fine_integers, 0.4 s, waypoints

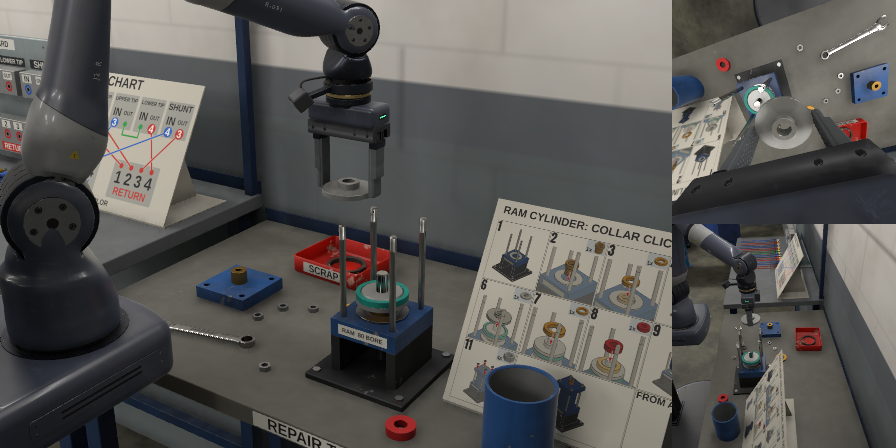R 414 -220 288, 0 1 -100, 0 100 1, 78. Base. Camera -528 -850 665, 77 53 -36, 57 -82 -2
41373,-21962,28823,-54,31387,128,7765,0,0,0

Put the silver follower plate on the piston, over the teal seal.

40652,-27927,27025,-56,31399,41,6357,-2,17,5
